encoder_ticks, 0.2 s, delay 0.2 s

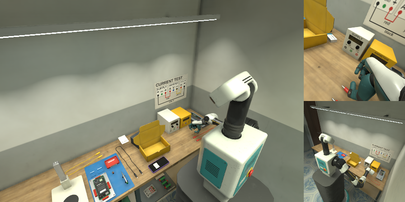R joints -2 48 92 69 -49 -9, 445 -421 66, 5 28 -96, 99 12 8, 12, tips 17 28 106, 17 66 108, 7 43 74, -10 40 66, -21 39 60. Torso joints 426. Base. Camera -181 488 999, 70 -52 -50, -61 -79 -4
2022,2589,3091,2835,1492,1941,12,17,28,106,17,66,108,7,43,74,-10,40,66,-21,39,60,426,0,0,2048

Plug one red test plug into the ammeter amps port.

1974,2634,3043,2873,1559,2066,12,18,28,106,17,66,108,7,44,73,-10,40,66,-21,39,60,426,0,0,2048
